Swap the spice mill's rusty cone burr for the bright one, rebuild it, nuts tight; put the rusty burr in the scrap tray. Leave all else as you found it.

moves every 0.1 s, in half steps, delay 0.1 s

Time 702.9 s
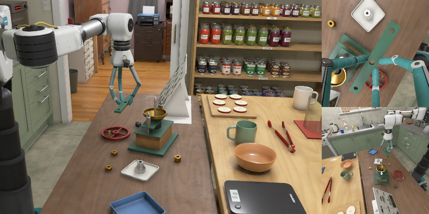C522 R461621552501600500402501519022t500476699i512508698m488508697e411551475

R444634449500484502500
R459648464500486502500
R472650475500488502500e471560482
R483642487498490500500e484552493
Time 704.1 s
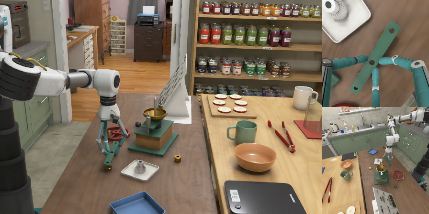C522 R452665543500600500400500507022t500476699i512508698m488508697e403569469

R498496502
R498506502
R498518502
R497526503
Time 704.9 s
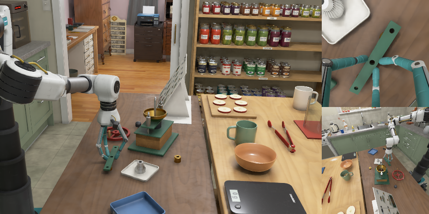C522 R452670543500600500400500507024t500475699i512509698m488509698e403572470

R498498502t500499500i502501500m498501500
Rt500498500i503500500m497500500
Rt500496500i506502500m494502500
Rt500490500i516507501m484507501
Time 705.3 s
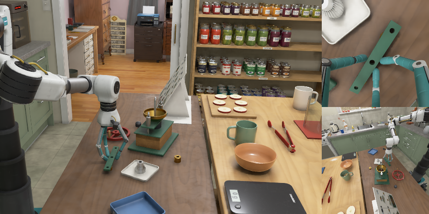C522 R452670543500600500400500507030t500472699i515510698m485510698e403572470

Rt500493500m486507501
Rt500498500i509504501m491505501
R498490502
R497474503
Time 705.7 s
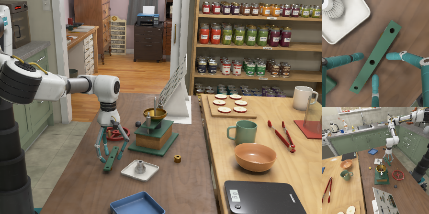C522 R452670543500600500400500507054t500466699i529516699m471517699e403572470

R498446502t500503500i497499500m503498500
R499408504500504500500t500509500i492496500m508495500
R501374506500510500500t500502500i499500500m500499500
R507352515500518500500t500505499i494496499m506497499e507440494
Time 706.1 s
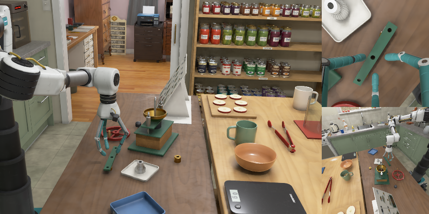C522 R453657543501600500400501509042t500473699i524514699m476513699e403567468

R516346527500524500500t500503500i498499500m502499500e520436508
R530348543498528500500i497498501e536436525
R544358560498532502500t500503501i498499501m503499501
R558374577498536502500t500502500i497498500m503498500
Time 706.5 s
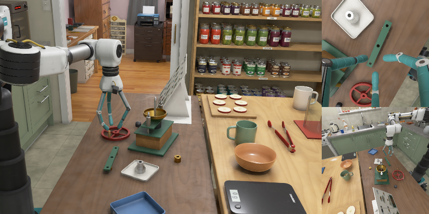C522 R458630551501600500404501527034t500477699i521512700m480512699e408556472

R570394593500538502500t500508498i490494497m510494497
R581416607500538500500t500501500i499500500m500499500
R589438616500538500500i501501501m498501501
R592458621500538498500e573478627
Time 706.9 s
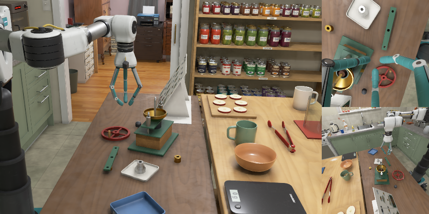C522 R472616568500600500412500548030t500479699i518511699m481510699e422550489

R595474625500540498500e565480637
R597486624500538498500i501500500
R597496624500536498500
R594506621500532498500
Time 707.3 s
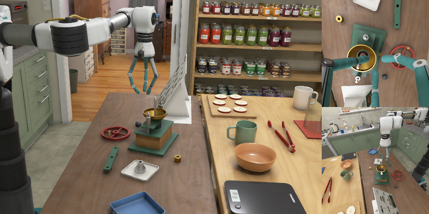C522 R487614587499600500423500564031t500478699i519511700m481511699e432547514

R586522610500528498500
R566546586501522496500
R545562558501518496500
R525562529
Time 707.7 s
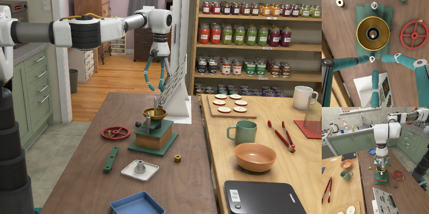C522 R500620603499600500433500574031t500478699i519511700m481511699e435550537

R511548512
R501526504500502498500
hold
hold
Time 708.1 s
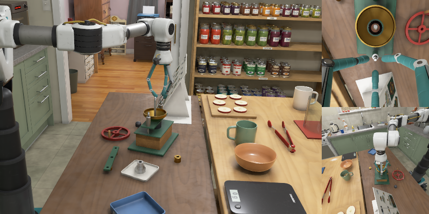C522 R501627604500600500435500576031t500478699i519511700m481511699e435554540

hold
R498510502e499502504
R498526502e497510503
R498544502e497518505
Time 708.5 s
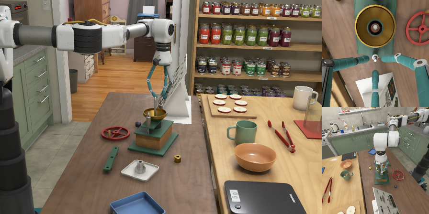C522 R501628604500600500435500576031t500478699i519511700m481511699e435554540

R497554503t500502500i497499500m502499500
R496550501t500508500i493496500m507496500
R496538501t500501500i498499500m502499500
R498522500t500506499i493496498m507496498
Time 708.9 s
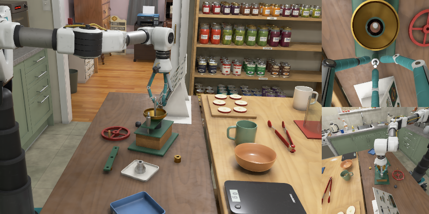C522 R501637604500600499435500576020t500483699i514508700m485508699e435558540

Rt500504500i497498500m503499500
Rm503498501
R497498503t500499500m499500500
Rt500503498i494496497m505497497
Rt500507497i489494495m510495496
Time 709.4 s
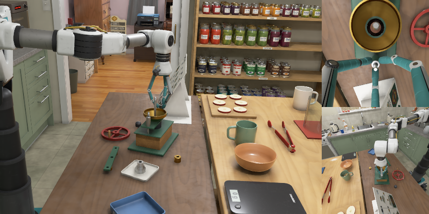C522 R501638604500600500435500576016t500485699i512507700m488507699e435559541

Rt500510497i488493495m512494496
hold
R496490501t500507498i491494497m508495497
R496478501t500505499i493495498m506496498
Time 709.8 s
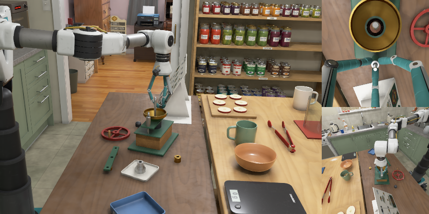C522 R501638604500600500435500576013t500487698i511507699m489506698e435559540

R498456500
R498436502i493495497
R497418503
R497412503
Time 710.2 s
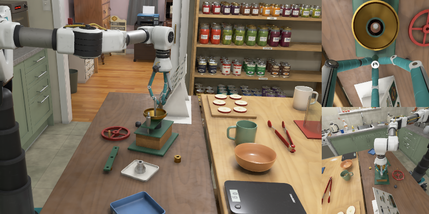C522 R501631604500600500435500576013t500487699i511507699m489506698e435555540

R489414506500498500500
R477426515500496500500e500462498
R452446535500492500500e500472498
R424468556500488500500e499482494
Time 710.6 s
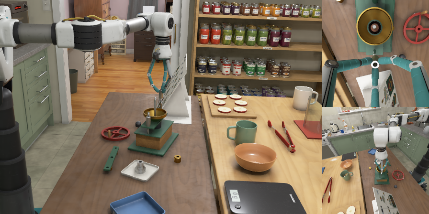C522 R500618606500600500434500575013t500487699i511506699m489506698e435548539

R400488575500482500500
R383498585500478500500
R378510588500474502500
R378522588498472502500
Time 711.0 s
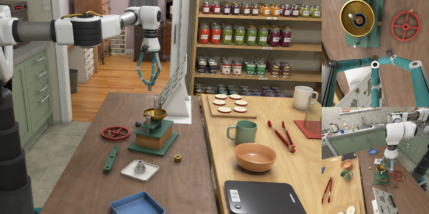C522 R483616618501600500427501568013t500487699i511506699m489506698e435548539

R383542585498470502500e500520537
R391562581500470500500
R401586573500470500500
R417604561500472502500
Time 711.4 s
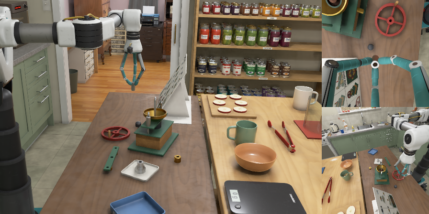C522 R464624632501600499416501554013t500487699i511506699m489506698e435553545

R433622548500472502500
R450634535500474502500
R466634524502478500500e486572521
R481626514502482500500e485564516
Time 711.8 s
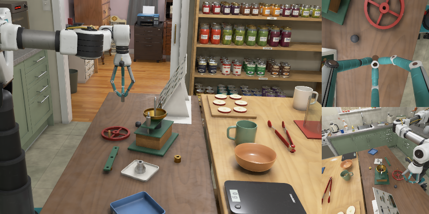C522 R454645639500600499408500540013t500487699i511506699m489506698e434565551

R488602509502488500500t500507497i492494497m508496497
R493576504t500508497i491494496m510495496
R496544501t500509497i490493496m511494496
Rt500505498i494495497m506496497
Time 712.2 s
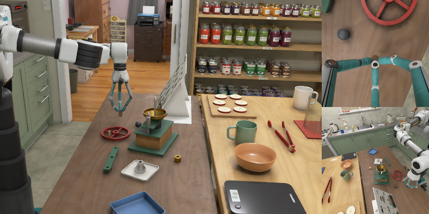C522 R452662641499600500406500534013t500487698i511507699m489506698e432573553

R498506500500500498500
hold
Rm506496498
hold
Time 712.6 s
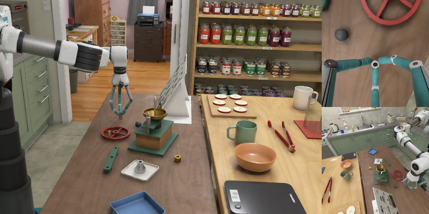C522 R452663640500600500406500534013t500487698i512506699m489506698e432573553

hold
R498506500
R498514502
R498520502
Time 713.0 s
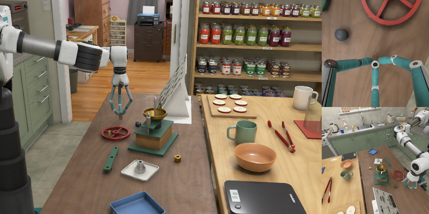C522 R452664640500600500406500534013t500487698i511506699m489506698e431574553

R498518502t500504499i495497498m505497498
Rt500501500i498499500m502499500
R497506503t500499500i501500500m499500500
Rt500499500i501500500m499501500
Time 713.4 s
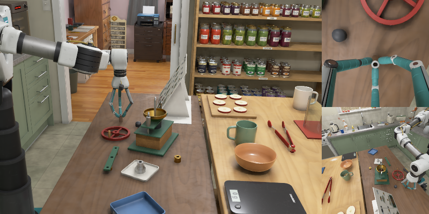C522 R452667640500600500406500534015t500486699i512507699m488506699e431575553

Rt500498500i502501500m498501500
Rt500498500i502501500m498501500
Rt500496500i503502500m496502500
Ri503502500
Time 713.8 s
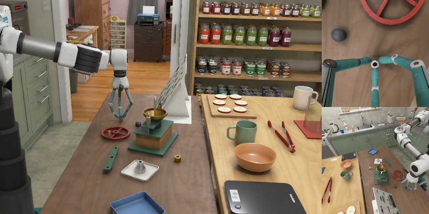C522 R452667641500600500406500534021t500483699i515508699m486508698e431576553

R498498500t500497500i503502500m497502500
Rt500498501i503502500m498502501
Rt500498501m498502501
R498498500
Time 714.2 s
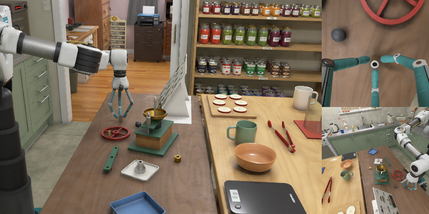C522 R452667640500600500406500534029t500479699i519510699m482510699e431576553

hold
Rm499500500
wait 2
R498482500
R498460500
R500420498500496500500
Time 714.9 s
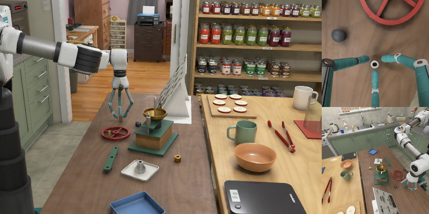C522 R452665640500600500406500534030t500479700i519511699m481511699e431574553

R501386496500492500500e515438484
R507362484500488500500e517424476
R512350473500484500500e517414464
R523354454500482500500
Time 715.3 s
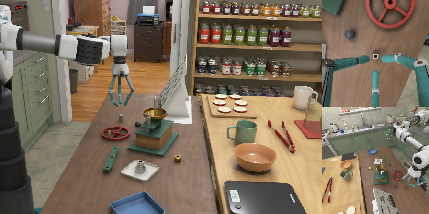C522 R453644638501600500404501528030t500479700i519511699m481511699e434563548

R531360436498478500500
R540378413498478500500
R549394397498476500500
R558418383498476502500
